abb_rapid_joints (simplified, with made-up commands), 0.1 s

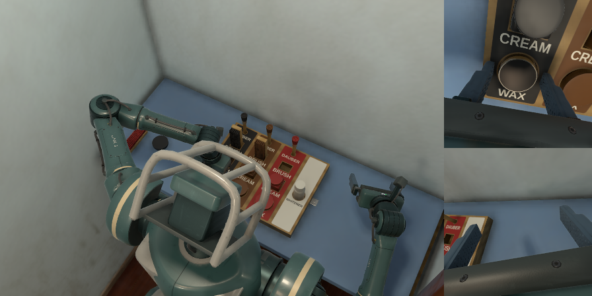R joints 11 28 6 124 -131 77 3, 502 -249 127, 74 40 -54, 35 -92 -19, 110. L joints 91 56 -105 130 81 -79 -105, 336 197 41, 0 0 -100, 0 -100 0, 65. Torso joints 336. Base. Camera -233 -288 1369, 42 33 -84, 52 -85 -7
T_ROB_R: MoveAbsJ [11.1,27.8,6.5,123.7,-131.4,77.3,2.6], v10, fine, tool0;
T_ROB_R: g_MoveTo 109.8;
T_ROB_L: MoveAbsJ [91.3,55.8,-105.2,130.0,81.4,-79.0,-104.8], v10, fine, tool0;
T_ROB_L: g_MoveTo 64.5;
Set_torso [336.4];
Set_base [0.0,0.0,0.0];

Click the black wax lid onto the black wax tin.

T_ROB_L: MoveAbsJ [92.3,56.2,-104.5,130.4,82.7,-79.8,-105.0], v40, fine, tool0;
Set_base [0.2,-0.1,0.0];
